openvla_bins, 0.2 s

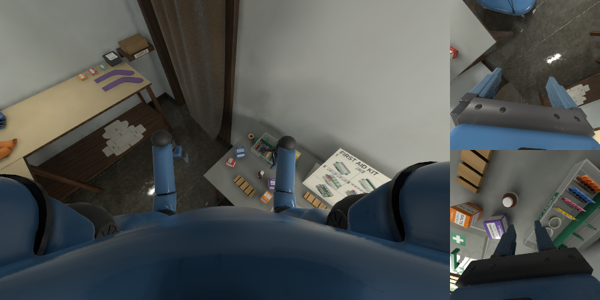R 277 81 872, -2 48 87, 2 -87 48, 40. L -259 53 812, -1 43 90, -100 2 -2, 94. Base. Camera 938, 0 -47 -88

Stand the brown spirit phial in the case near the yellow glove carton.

111 137 124 130 160 184 108 128 128 128 128 128 128 255 128 128 128
